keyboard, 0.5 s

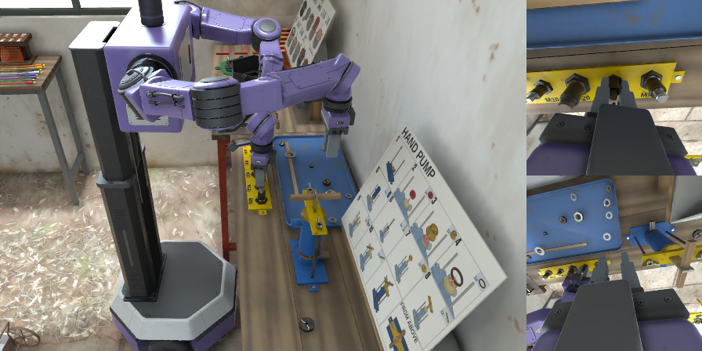R 188 659 955, 0 100 0, 9 0 -100, 24. L 11 894 1113, 0 100 0, -17 0 -99, 19. Base. Camera 931, 1 62 79, 100 -2 0

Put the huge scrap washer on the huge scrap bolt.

L> d2 r29 w3 z14
